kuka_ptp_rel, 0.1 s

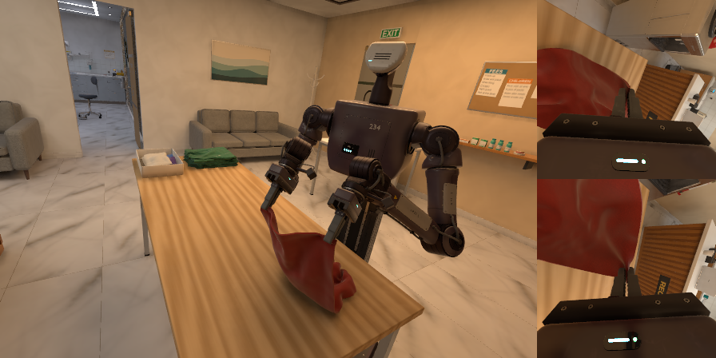R joints 12 13 -25 128 -7 -98 -54, 504 -110 1062, 63 0 -78, 78 -1 63, 4. L joints 19 22 -38 127 27 -98 105, 509 107 1063, 63 -1 -77, 77 -2 63, 4. Torso joints 787. Base. Camera 1056 315 1423, -74 -57 -36, -64 76 11

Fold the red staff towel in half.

R: PTP_REL {A1 1.24, A2 1.30, A3 -0.51, A4 2.34, A5 -0.25, A6 -0.66, A7 1.25}
R: GRIP(1.0)
L: PTP_REL {A1 1.92, A2 1.70, A3 -0.92, A4 2.52, A5 -1.44, A6 -0.88, A7 3.18}
L: GRIP(1.0)
